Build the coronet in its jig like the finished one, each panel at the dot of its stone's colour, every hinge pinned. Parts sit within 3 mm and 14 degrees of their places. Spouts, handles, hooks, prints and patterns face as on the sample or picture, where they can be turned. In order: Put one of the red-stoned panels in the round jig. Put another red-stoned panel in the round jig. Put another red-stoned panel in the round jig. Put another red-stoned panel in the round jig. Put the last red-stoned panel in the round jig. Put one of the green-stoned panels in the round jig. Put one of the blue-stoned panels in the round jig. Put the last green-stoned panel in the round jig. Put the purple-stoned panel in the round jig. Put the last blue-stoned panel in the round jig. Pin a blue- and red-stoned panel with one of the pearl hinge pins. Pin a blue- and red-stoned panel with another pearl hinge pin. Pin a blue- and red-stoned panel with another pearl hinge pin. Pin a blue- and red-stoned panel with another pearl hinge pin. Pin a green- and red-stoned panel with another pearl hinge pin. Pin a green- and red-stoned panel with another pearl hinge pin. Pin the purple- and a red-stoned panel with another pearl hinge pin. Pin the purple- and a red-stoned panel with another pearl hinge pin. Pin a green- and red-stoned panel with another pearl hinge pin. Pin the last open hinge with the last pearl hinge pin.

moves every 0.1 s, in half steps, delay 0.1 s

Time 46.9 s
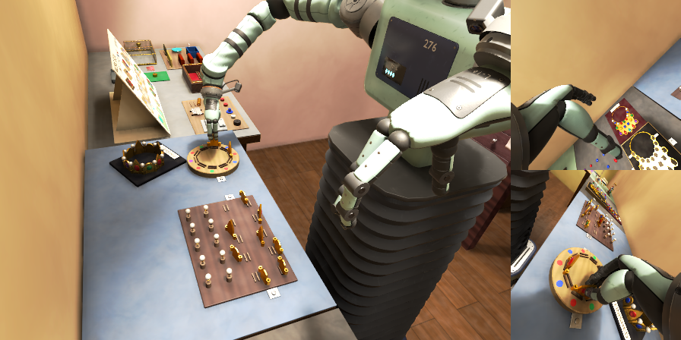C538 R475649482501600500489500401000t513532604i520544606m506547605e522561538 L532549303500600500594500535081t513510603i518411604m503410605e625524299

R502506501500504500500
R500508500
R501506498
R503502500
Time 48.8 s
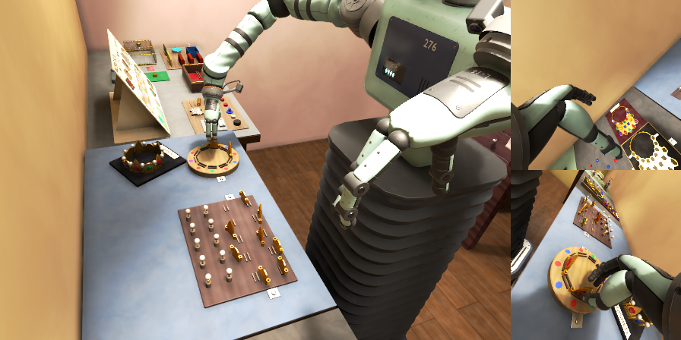C538 R475646481501600500487500401021t513523604i521557606m506557605e522558538 L532549303500600500594500535081t513510603i518411604m503410605e625524299

R530460444500526500500
R530470444500528500500
R526486451500526500500
R526492454500524500500
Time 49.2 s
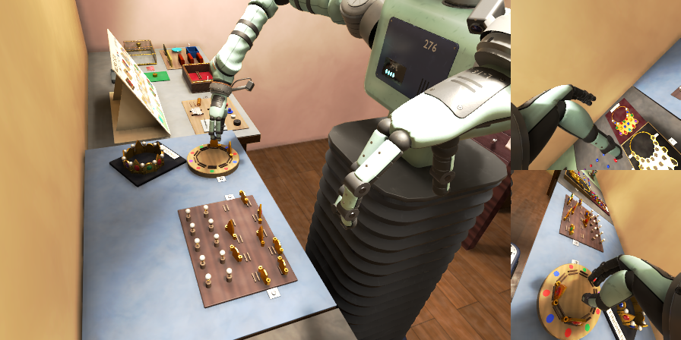C538 R481641469501600501468501405022t513522604i521557606m506557605e520550536 L532549303500600500594500535081t513510603i518411604m503410605e625524299

R526494454498522499500
R531496445498526499500
R536498436500538500500e513578509
R536496431500548503500
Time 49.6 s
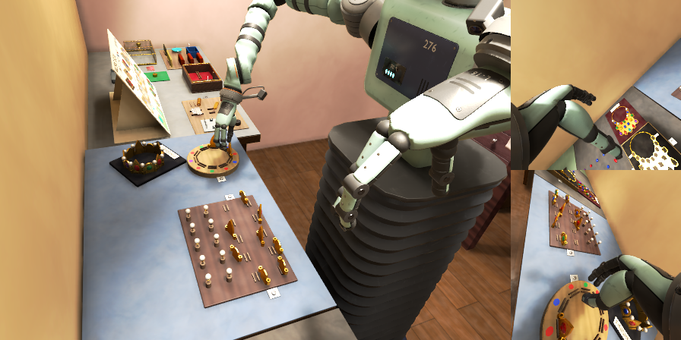C538 R488640457502600501449502414022t513522604i521557606m506557605e519557535 L532549303500600500594500535081t513510603i518411604m503410605e625524299

R539496420500556503500
R547498406499564502500
R548498398499566502500
R549496397499564502500
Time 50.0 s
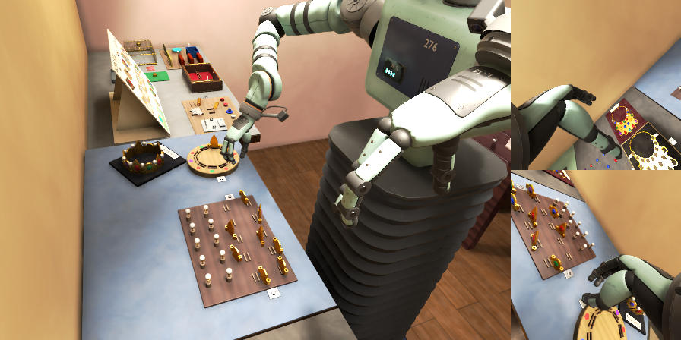C538 R497640437501600500416501446022t513522604i521557606m506557605e516582523 L532549303500600500594500535081t513510603i518411604m503410605e625524299

R553500398502560501500
R553506401502554501500
R550512411502544501500e539592365
R544518427502532501500e545566389
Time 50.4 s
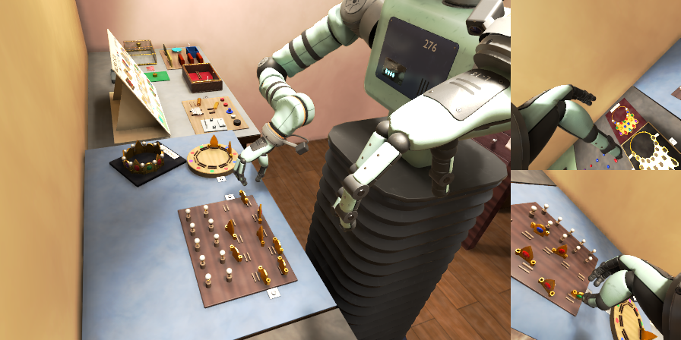C538 R507642415500600500401500484022t513522604i521557606m506557605e520607493 L532549303500600500594500535081t513510603i518411604m503410605e625524299

R530522452500520500500e533538431
R517526477
R507518492500502500500
hold
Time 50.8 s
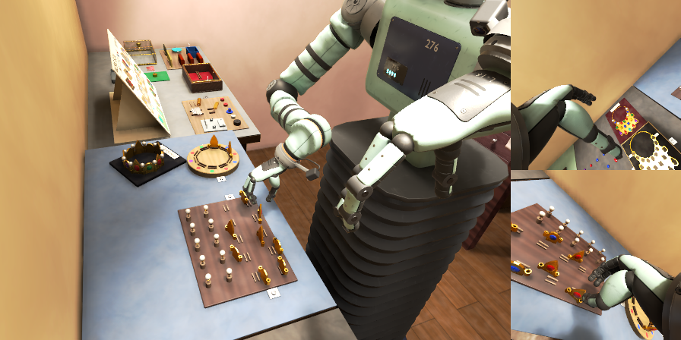C538 R511647408500600500400500494022t513522604i521557606m506557605e525612483 L532549303500600500594500535081t513510603i518411604m503410605e625524299

hold
hold
hold
hold
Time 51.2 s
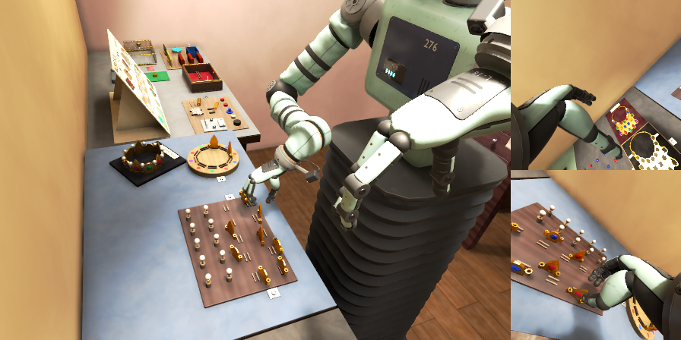C538 R511647408500600500400500494022t513522604i521557606m506557605e525612483 L532549303500600500594500535081t513510603i518411604m503410605e625524299

hold
R500498506
hold
hold
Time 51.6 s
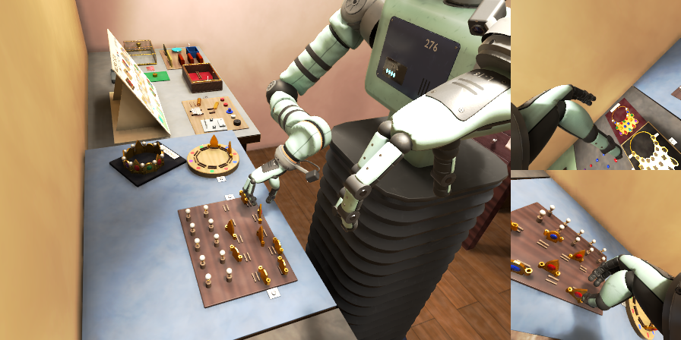C538 R511647408500600500400500494022t513522604i521557606m506557605e525612484 L532549303500600500594500535081t513510603i518411604m503410605e625524299

R500498503
hold
Rt500502500i499497499
R500510503t500505500i499493499m499496500
R500524503i500494500m499496501
R500526503t500504500
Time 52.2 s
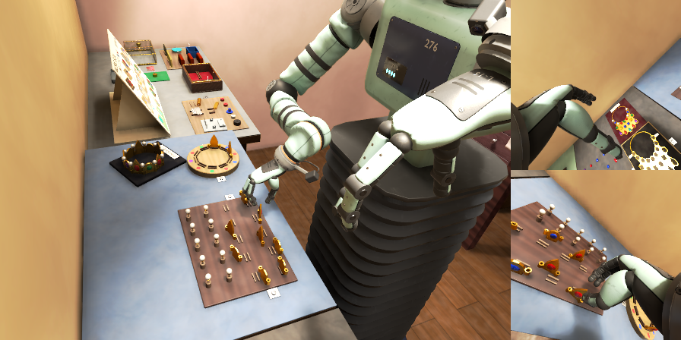C538 R511649408500600500400500494016t513525604i520553605m505555605e525612484 L532549303500600500594500535081t513510603i518411604m503410605e625524299

R500522503t500504500i500496500m500496500
R500514503t500504500i500495500m500495500
R503506503t500504500i500495500m500495500
Rt500504500i500495500m500495500
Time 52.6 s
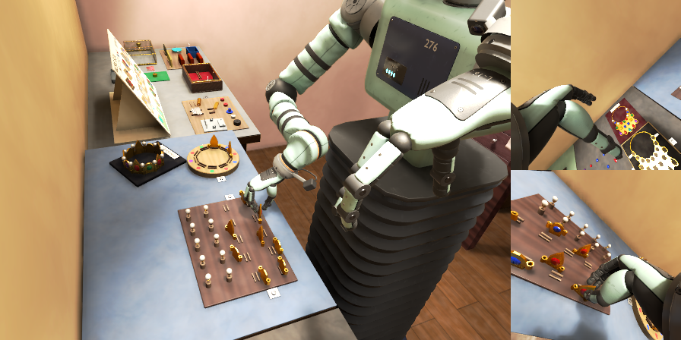C538 R511654408500600500400500494007t513530604i520548606m505550605e525611484 L532549303500600500594500535081t513510603i518411604m503410605e625524299

R502498501t500504500i500495500m500495500
Rt500499500i500499500m500495500
Rt500502499i499497499m500499499
Rt501507498i499496498m500498498
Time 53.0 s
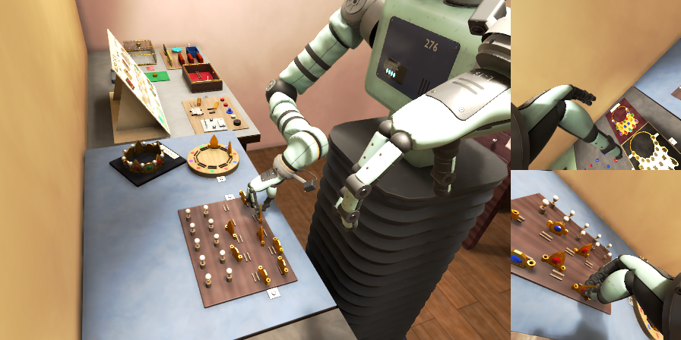C538 R511654408500600500400500494002t513530605i521545606m505545606e525612484 L532549303500600500594500535081t513510603i518411604m503410605e625524299

Rt501509497
hold
hold
R500484503m500497499e494496500
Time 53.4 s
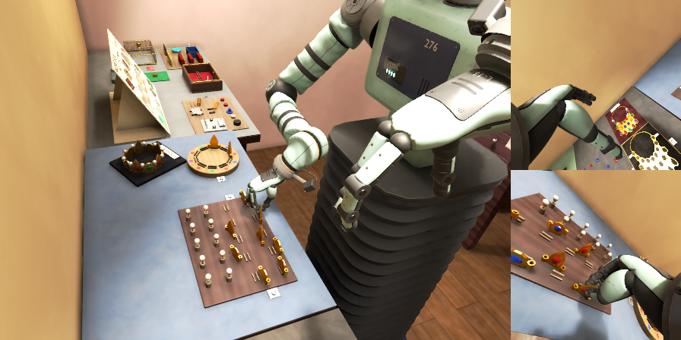C538 R511654408500600500400500494000t513532604i521544606m505546605e525612484 L532549303500600500594500535081t513510603i518411604m503410605e625524299

R499466507t501506498e492494503
R482456527500480500500e466466537
R463454550500454500500e435424582
R454464566500434500500e429390613
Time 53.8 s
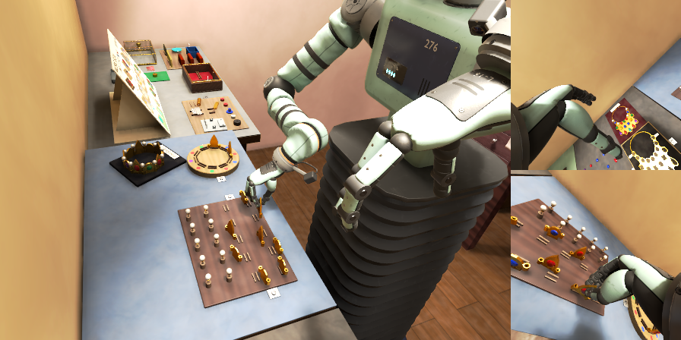C538 R508647412500600500402500482001t513532604i521544605m506546605e517603493 L532549302500600500594500535081t513510603i518411604m503410605e625524299

R450478573500420500500e447374623
R449488572500414500500e470372614
R453492567500414500500e486378590
R457494563498414499500
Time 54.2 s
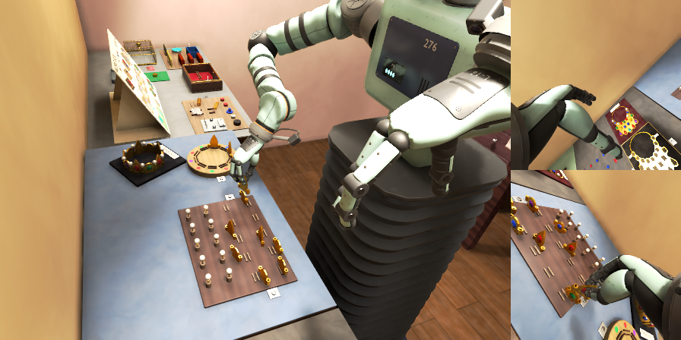C538 R498643427500600501429500430001t513532604i521544605m506546605e509576517 L532549303500600500594500535081t513510603i518411604m503410605e625524299

R460496558500416497500
R465494544498434499500
R474494528497458500500
R485496521498470499500
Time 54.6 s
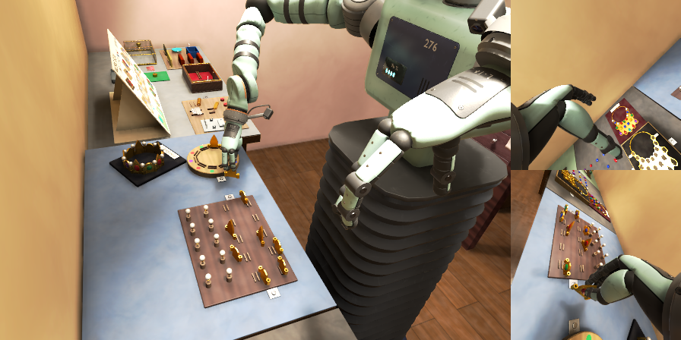C538 R490643437500600500475500403001t513532604i521544605m506546605e505556519 L532549303500600500594500535081t513510603i518411604m503410605e625524299

R489496519500474500500
R484496518500476503500
R484496518502476501500
R487498521501470498500
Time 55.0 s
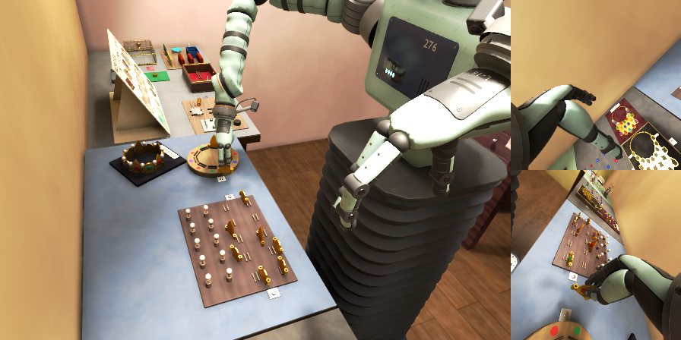C538 R486643441499600500494499400001t513532604i521544605m506546605e504551517 L532549303500600500594500535081t513510603i518411604m503410605e625524299

R476498537500448500500
R464498554498426499500
R459496560498416499500
R455498562498414499500
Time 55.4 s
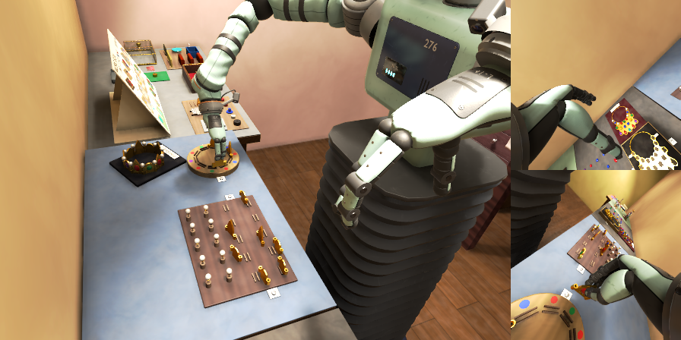C538 R480643451501600499538499407001t513532604i521544605m506546605e506562519 L532549303500600500594500535081t513510603i518411604m503410605e625524299

R450500565500414500500
R447502568502416501500e480542438
R451508566502426501500e487548436
R458514561502442501500e488542437
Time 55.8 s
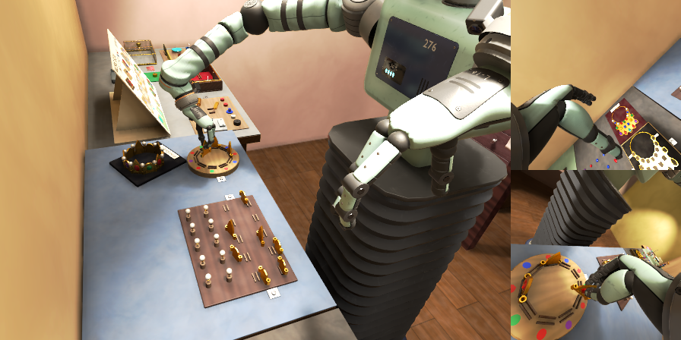C538 R468643465501600498585498448000t513532604i521544605m506546605e502571507 L532549303500600500594500535081t513510603i518411604m503410605e625524299

R473520540504466501500e495534448
R489524519504486501500
R498514506
R502502501
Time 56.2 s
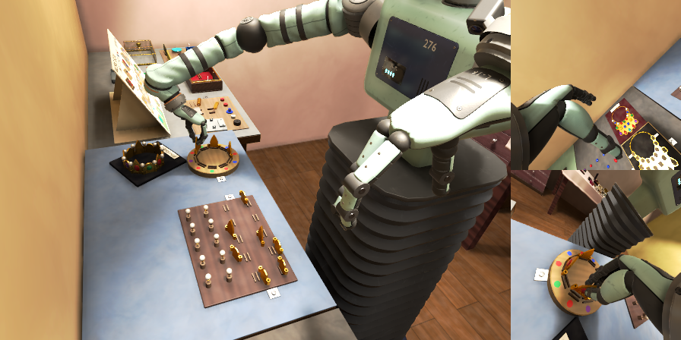C538 R463648472502600498595497468000t513532604i521544605m506546605e501577499 L532549303500600500594500535081t513510603i518411604m503410605e625524299

R502498501503500503500
R502496501
hold
hold
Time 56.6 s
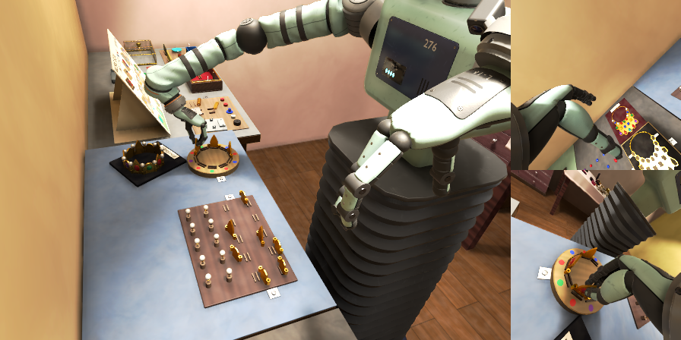C538 R463648472501600500595499468000t513532604i521544605m506546605e501576500 L532549303500600500594500535081t513510603i518411604m503410605e625524299

hold
Rt502506498m499496498
hold
R503498500
hold
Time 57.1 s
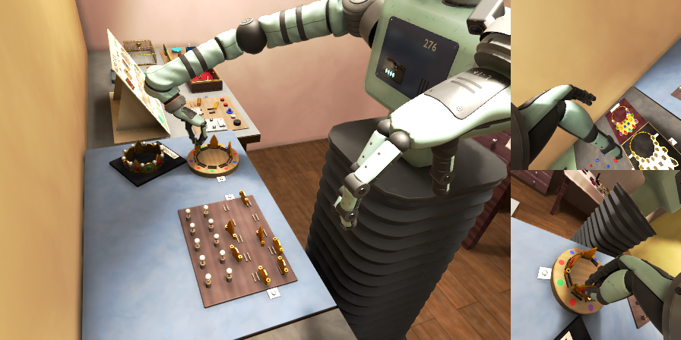C538 R463648472501600500595499468000t513532604i521544605m505545605e501576500 L532549303500600500594500535081t513510603i518411604m503410605e625524299

R503496500
hold
hold
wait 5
R504500501500500503500
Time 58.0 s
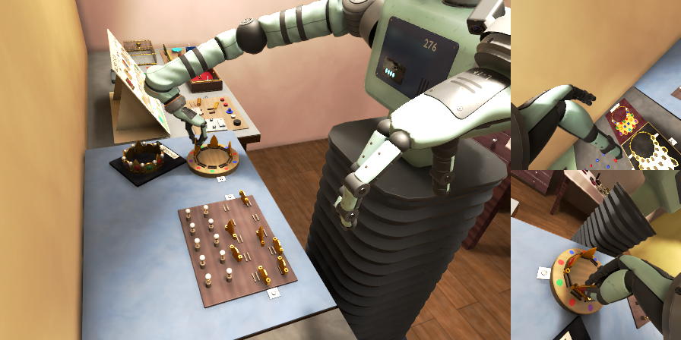C538 R463648472501600500595499468000t513532604i521544605m505545605e501576500 L532549303500600500594500535081t513510603i518411604m503410605e625524299

R504502501500500506500
R502504501
R502506501500500503500
R502506501
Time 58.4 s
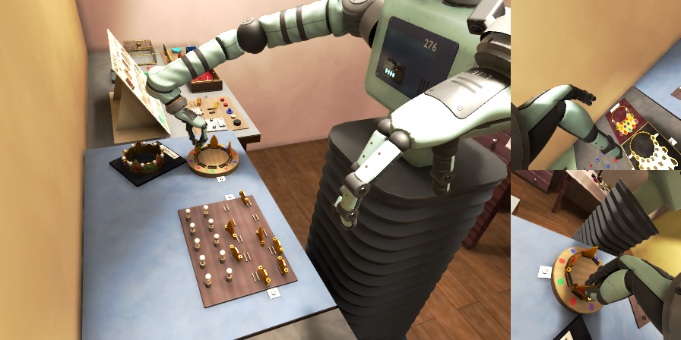C538 R463650472498600500595502468000t513532604i521544605m505545605e502577501 L532549303500600500594500535081t513510603i518411604m503410605e625524299

R502506501
hold
hold
hold
Rt500506499m500498499
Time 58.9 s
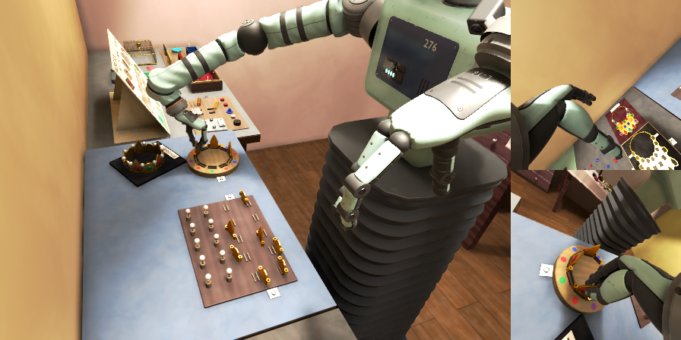C538 R463651472498600500595502468001t513532605i521544605m505545605e502577500 L532549303500600500594500535081t513510603i518411604m503410605e625524299

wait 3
Rt501505498i499497499
R503500500t500502500i500499500m500499500
Rt500499500i500501500m500501500
R503500503t500498500i500501500
Rt500498500i500502500m500502500
R502498501t500498500i500503500m500503500
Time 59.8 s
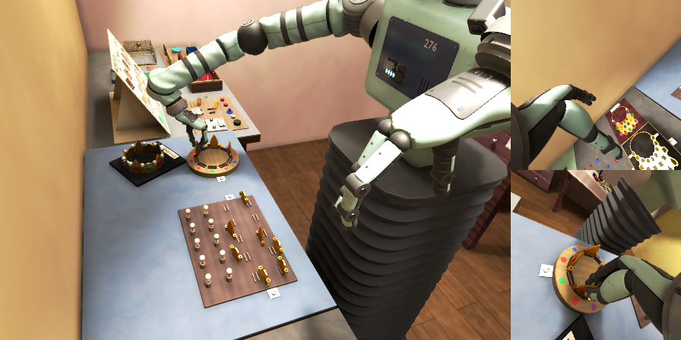C538 R463651472498600500595502468004t513529605i521546606m505547605e502578500 L532549303500600500594500535081t513510603i518411604m503410605e625524299

R502494501t500495500i500507500m500506500
R503488500t500492500i500510500m500509500
R504476498t500494500i499508500
R505464494500502500500
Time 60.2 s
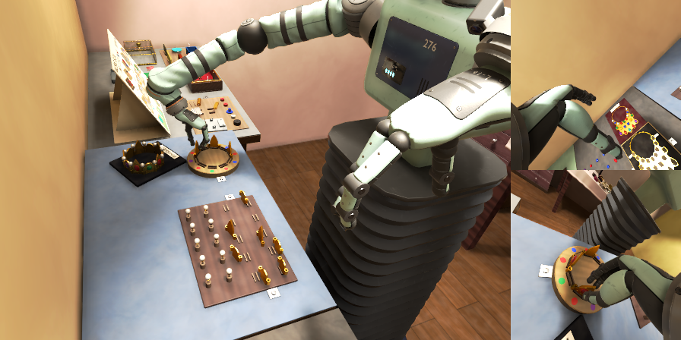C538 R463649472498600500595502468019t513523605i521555606m505555605e502576502 L532549303500600500594500535081t513510603i518411604m503410605e625524299

R513456472500518500500
R524456444498538499500
R534468421498558499500
R540482408498572499500
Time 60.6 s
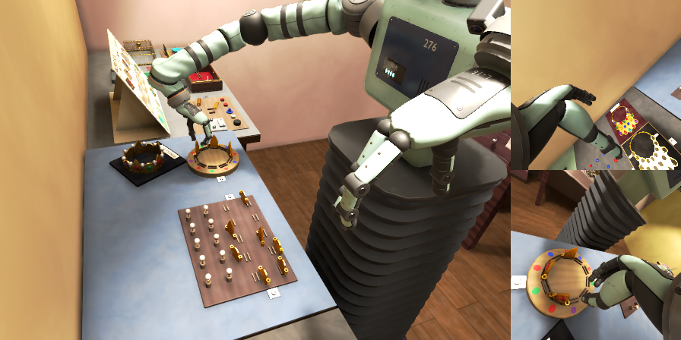C538 R468641460498600501583502444022t513522605i520556606m505557605e503572509 L532549303500600500594500535081t513510603i518411604m503410605e625524299

R541490403498578499500
R538496406498582499500e512496526
R537498411497584500500e507490519
R536498412497584500500
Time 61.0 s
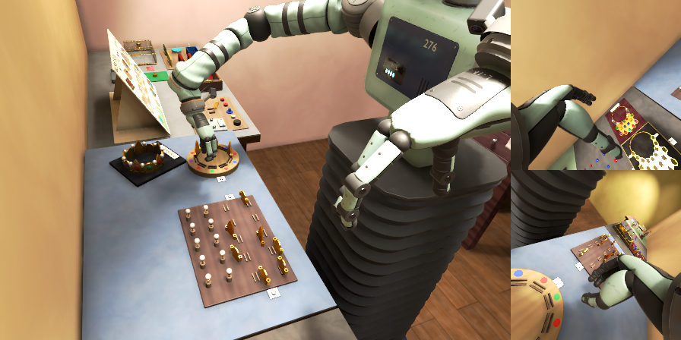C538 R476640440499600503536503407022t513522605i520556606m505557605e506571514 L532549303500600500594500535081t513510603i518411604m503410605e625524299

R533496418497582500500
R532498422497576500500
R536498421497572500500e495530472
R538498416496574502500e507572461
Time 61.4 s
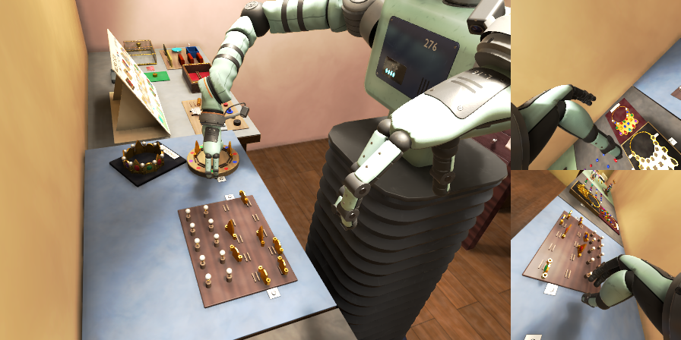C538 R483640422501600503479503402022t513522605i520556606m505557605e504571510 L532549303500600500594500535081t513510603i518411604m503410605e625524299

R534498411496578502500e511588438
R537500405496578502500
R536508409497568503500
R531514421499552504500
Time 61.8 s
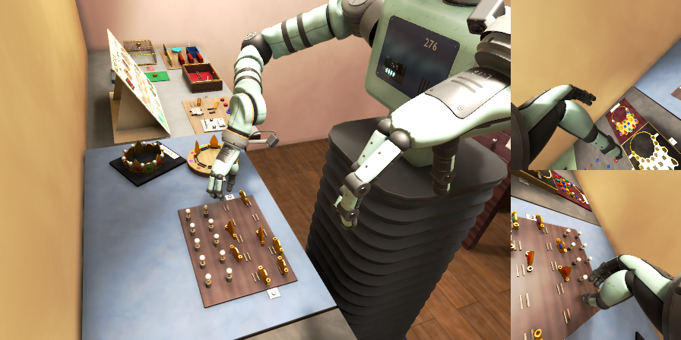C538 R491641402501600500430501428022t513522605i520556606m505557605e506589493 L532549303500600500594500535081t513510603i518411604m503410605e625523299

R524520444500534503500
R515526471500518503500
R508520491
R503508500
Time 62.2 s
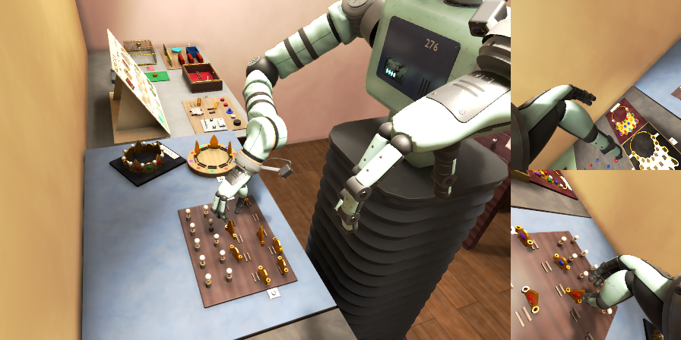C538 R494646393500600500419500441022t513522605i520556606m505557605e510597483 L532549302500600500594500535081t513510603i518411604m503410605e625523299

hold
hold
hold
hold
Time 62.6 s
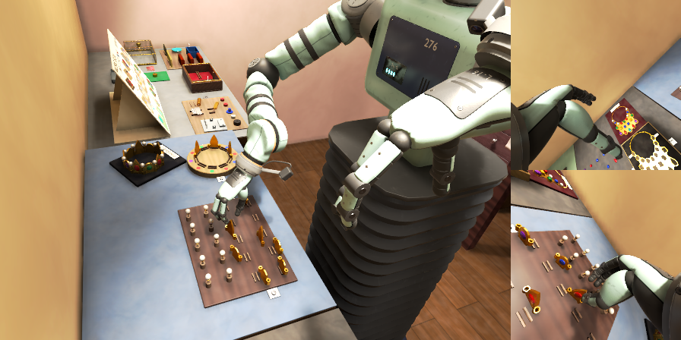C538 R494647393500600500420500441022t513522605i520556606m505557605e510597482 L532549303500600500594500535081t513510603i518411604m503410605e625523299

hold
hold
hold
hold
hold
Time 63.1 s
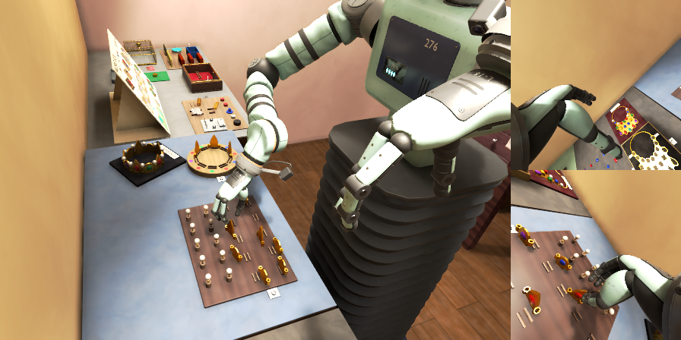C538 R494647393500600500420500441022t513522605i520556606m505557605e510597482 L532549303500600500594500535081t513510603i518411604m503410605e625523299

R502498504
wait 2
R500496503
hold
R500500503t500504500i500496500m500497500
R500512503t500507500i500494500m500495500
R500524503498500499500i500494500
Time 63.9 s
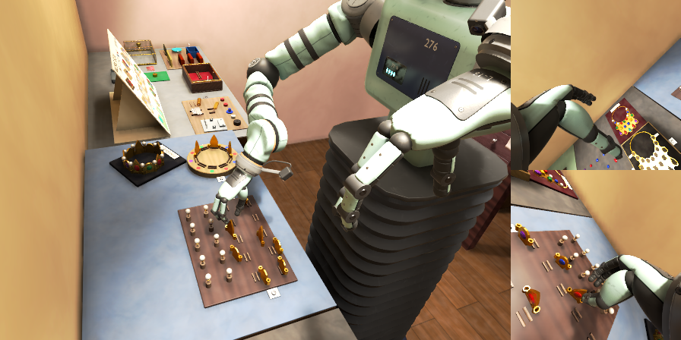C538 R494647394500600500420500441018t513524605i520554606m505555605e511597482 L532549303500600500594500535081t513510603i518411604m503410605e625523299

R500526503t500506500i500493500m500495500
R502522504t500506500i500493500m500495500
R502512504t500506500i500493500m500495500
R500504503t500506499i500494499m500495500
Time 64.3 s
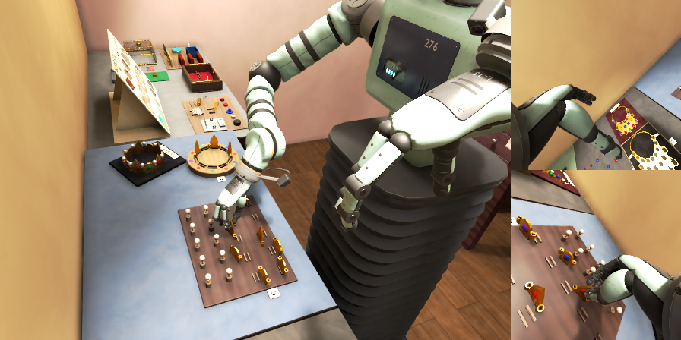C538 R494653394500600500420500441004t513531605i520547606m505549605e512599482 L532549303500600500594500535081t513510603i518411604m503410605e625523299

Rt500501499i500497499m500495500
Rt500502499i499497499m500499500
Rt501508498i499495499m500499499
Rt501511497i498494498m500499498
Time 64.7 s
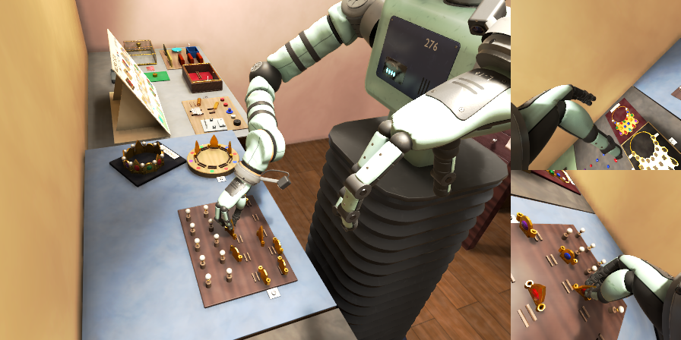C538 R493653394500600500420500441001t512531605i521545606m505546606e512599482 L532549303500600500594500535081t513510603i518411604m503410605e625523299

Rm500498498
Rt501509497m500497498
hold
R502496504
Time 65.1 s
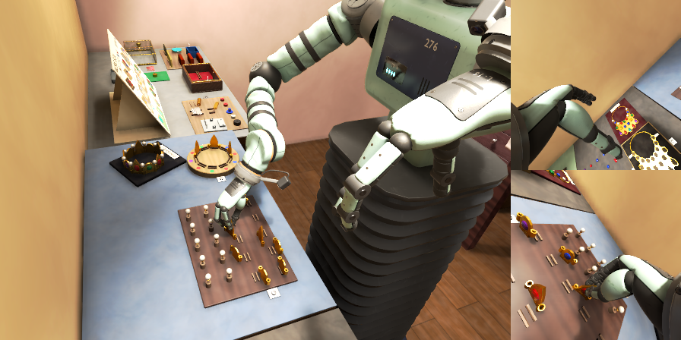C538 R493653394500600500420500441000t512533605i520545606m505547605e512599482 L532549303500600500594500535081t513510603i518411604m503410605e625523299

R502482504e492492501
R501466508500504500500e489488504
R497458529500524500500e500498513
R494458550500546500500e513514519
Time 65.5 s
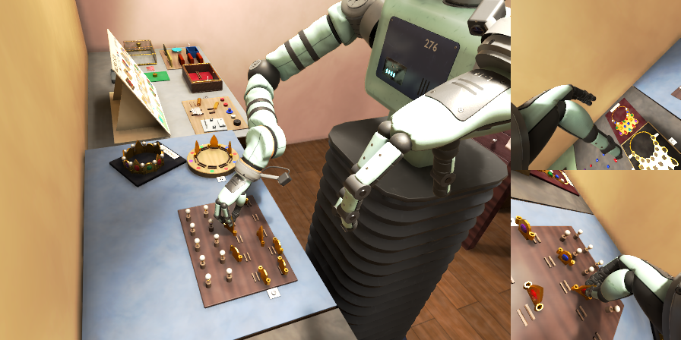C538 R493649395500600500417500444000t512533605i520545606m505547605e511598484 L532549303500600500594500535081t513510603i518411604m503410605e625524299

R492468564500564500500e525530514
R491478569502576501500e539544504
R491486566502580501500e550552490
R492492562502580501500
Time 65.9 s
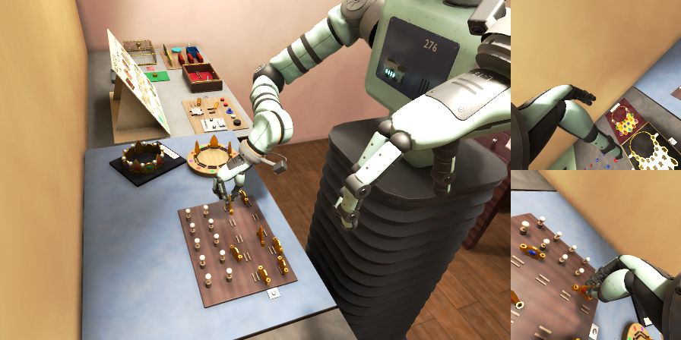C538 R491643409500600499400500490000t512533605i520545606m505547605e519607486 L532549303500600500594500535081t513510603i518411604m503410605e625524299

R492494562502580501500
R491496563502580501500e604570447
R491498566502580501500e619562426
R492500574502578501500e612542419
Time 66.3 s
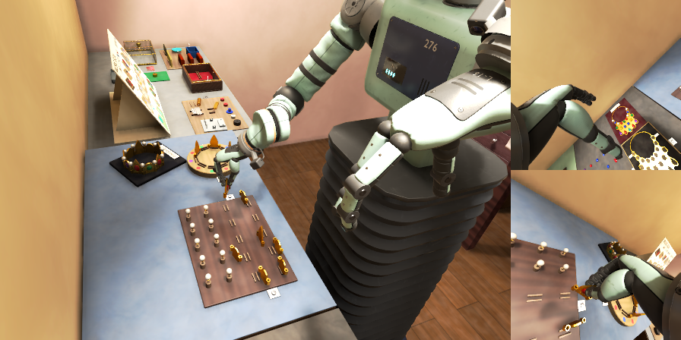C538 R489642422500600498412501548000t512533605i520545606m505547605e540621475 L532549303500600500594500535081t513510603i518411604m503410605e625524299

R493502589504566501500e585524444
R490504597504548501500e552514479
R488506603503528500500
R485508603
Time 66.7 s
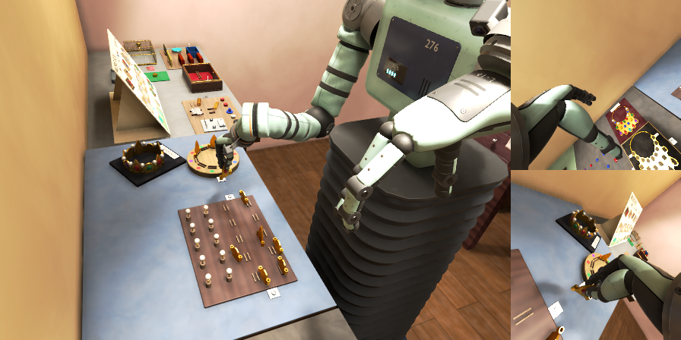C538 R487642440500600499441501580000t512533605i520545606m505547605e553625471 L532549302500600500594500535081t513510603i518411604m503410605e625524299

R487510589
R491512569
R496518541502500501500
R500522518e494498534
